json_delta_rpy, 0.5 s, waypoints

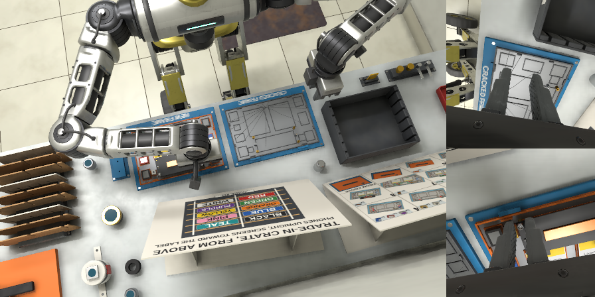R 403 -83 25, 0 0 -100, -6 -100 0, 13. L 310 255 111, 0 0 -100, 100 -1 0, 25. Base. Camera 668 -67 989, -29 5 -96, 25 97 -2

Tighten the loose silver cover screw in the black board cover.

{"right": {"position": {"x": 0.3, "y": -0.1, "z": 0.1}, "rotation": {"roll": 0.0, "pitch": 0.0, "yaw": 53.1}}, "left": {"rotation": {"roll": 0.1, "pitch": 0.0, "yaw": 0.0}}, "base": {"forward": -0.1, "left": 0.0, "turn_left": 0.0}}
